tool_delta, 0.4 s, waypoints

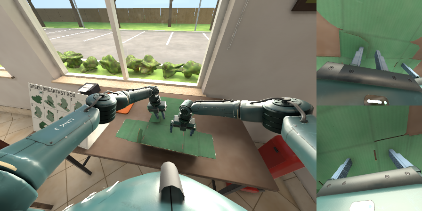R 140 555 376, 0 100 2, 98 0 -21, 109. L 18 537 483, 25 97 -6, 94 -25 -23, 35. Base. Head 5 42. Camera 569, 0 67 75, 100 0 0

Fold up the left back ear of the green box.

R497502522500500497501 L503471455513499500501 B500500500
